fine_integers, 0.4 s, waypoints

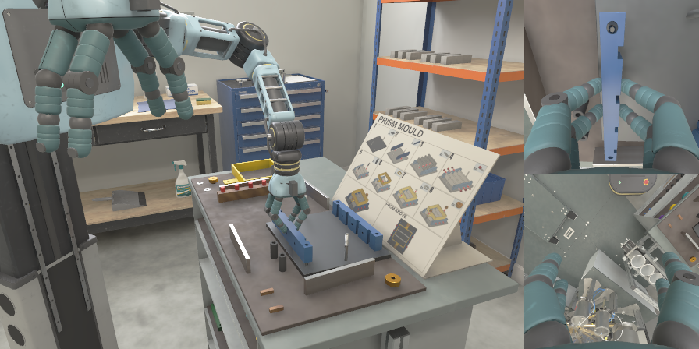R 429 -195 456, 0 0 -100, 0 100 0, 112, tips 19 -66 131, 19 66 131, -19 66 131, -19 -66 131. L 356 332 68, 1 -2 -100, 69 72 -1, 13, tips 18 14 130, 19 -15 131, -19 -15 131, -19 14 131. Base. Camera 710 -457 539, -44 82 -37, 89 46 -3
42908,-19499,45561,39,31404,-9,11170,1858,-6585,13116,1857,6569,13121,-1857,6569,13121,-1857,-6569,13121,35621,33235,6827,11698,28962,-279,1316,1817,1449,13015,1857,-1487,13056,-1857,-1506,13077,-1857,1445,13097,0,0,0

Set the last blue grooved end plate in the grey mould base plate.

42867,-19515,45647,32,31407,22,11170,1858,-6583,13116,1857,6567,13123,-1857,6567,13123,-1857,-6567,13123,35621,33235,5827,11669,28916,-306,0,1821,-811,11860,1857,2087,10772,-1857,2091,10681,-1857,-2175,10736,-17,-5,0
